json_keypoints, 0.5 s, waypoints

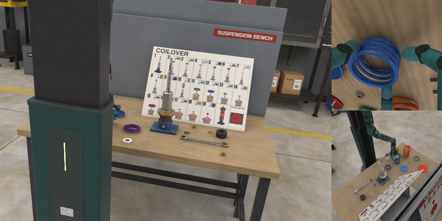R 404 93 34, 25 4 -97, -60 79 -13, 73, tips 0 -50 152, 29 16 150, -44 26 152. Base. Camera -967 -430 692, 92 15 -37, 19 -98 9
{"arm": {"points": [373.1, 88.2, 149.7, 431.6, 56.4, 39.6, 375.6, 129.8, 28.0], "thumb": [0.0, -50.4, 152.2], "index": [28.5, 16.5, 149.9], "middle": [-44.2, 25.5, 152.3]}, "base": [0.0, 0.0, 0.000]}

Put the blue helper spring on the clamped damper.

{"arm": {"points": [384.5, 81.2, 199.7, 438.7, 54.4, 88.9, 392.0, 116.1, 78.6], "thumb": [0.0, -38.2, 150.5], "index": [27.5, 15.9, 149.6], "middle": [-28.4, 16.6, 149.4]}, "base": [0.0, 0.0, 0.001]}
